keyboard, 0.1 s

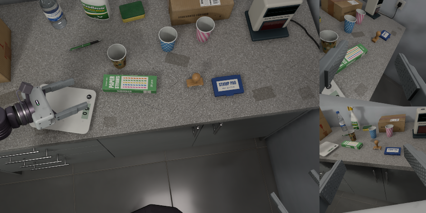R 326 772 39, -44 25 86, 88 -7 47, 104. L -244 828 304, 83 29 47, 52 -13 -84, 82. Camera 1080, -1 95 30, 100 1 0

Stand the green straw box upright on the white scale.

L> d6 f6 w8 k4 q4 l1
